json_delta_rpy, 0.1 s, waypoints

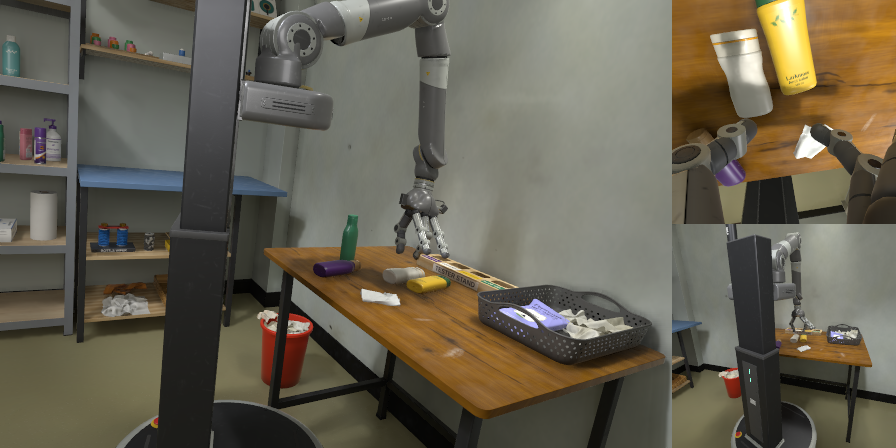R 474 97 869, -12 -14 -98, 20 -97 12, 62, tips 0 -44 176, 30 125 157, 0 42 178, -30 125 157. Base. Camera -46 -1096 1162, 23 95 -19, 97 -21 13

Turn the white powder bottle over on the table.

{"arm": {"position": {"x": 39.9, "y": 42.5, "z": -20.0}, "rotation": {"roll": 1.7, "pitch": 11.2, "yaw": 5.5}, "thumb": {"thumb_x": 0.0, "thumb_y": -1.2, "thumb_z": 0.0}, "index": {"index_x": 0.0, "index_y": -0.5, "index_z": 0.0}, "middle": {"middle_x": 0.0, "middle_y": 0.1, "middle_z": 0.0}, "ring": {"ring_x": 0.0, "ring_y": -0.5, "ring_z": 0.0}}}
